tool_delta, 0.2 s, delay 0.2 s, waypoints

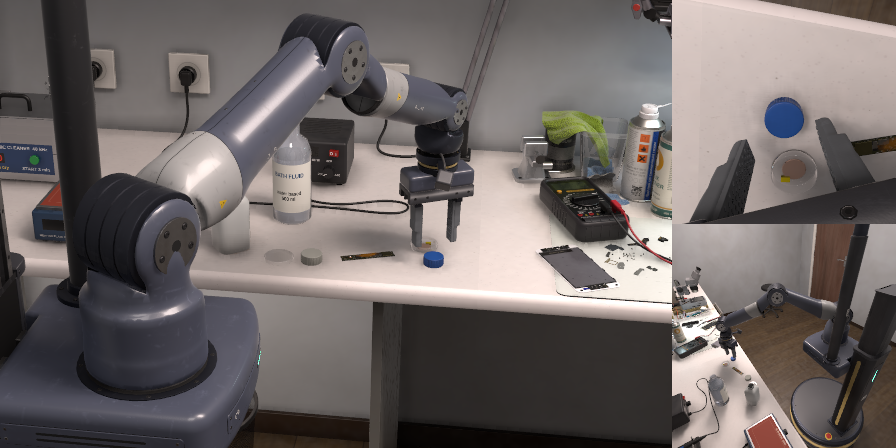R 168 814 1641, 1 100 1, -95 1 -32, 51. Camera 862, 0 44 90, 100 -1 0

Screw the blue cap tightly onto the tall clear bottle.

R506503516500500498495
